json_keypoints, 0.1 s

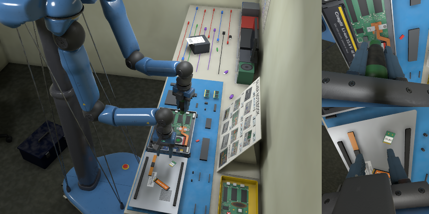R 436 -249 109, 0 0 -100, 100 -1 0, 44. L 479 -6 177, 0 0 -100, 93 -38 0, 30. Base. Camera 624 -1194 1259, -15 73 -67, 98 20 -1
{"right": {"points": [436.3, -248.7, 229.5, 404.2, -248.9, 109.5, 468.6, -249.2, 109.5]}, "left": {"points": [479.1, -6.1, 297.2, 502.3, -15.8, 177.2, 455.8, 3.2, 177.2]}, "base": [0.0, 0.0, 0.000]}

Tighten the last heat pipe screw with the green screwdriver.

{"right": {"points": [436.3, -248.7, 229.4, 404.2, -248.9, 109.4, 468.6, -249.3, 109.4]}, "left": {"points": [486.4, -6.0, 296.8, 506.4, -4.3, 176.8, 466.5, -8.0, 176.8]}, "base": [0.0, -0.2, 0.000]}
